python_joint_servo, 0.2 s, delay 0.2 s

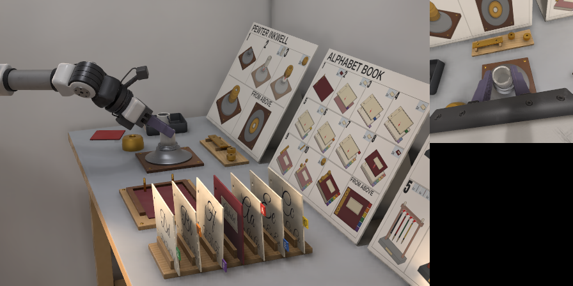R joints -71 73 98 125 148 58 -54, 791 2 79, 77 -15 -62, -20 -98 -1, 35. Torso joints 640. Base. Camera 32 -1422 556, 51 81 -30, 84 -54 -3
arm.servo_j([-1.235, 1.273, 1.716, 2.179, 2.586, 1.008, -0.937])
arm.gripper.move(0.035)
torso.move(0.640)
base.move(0.000, 0.000, 0.000)

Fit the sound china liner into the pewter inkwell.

arm.servo_j([-1.241, 1.242, 1.748, 2.163, 2.627, 0.991, -0.934])
arm.gripper.move(0.030)
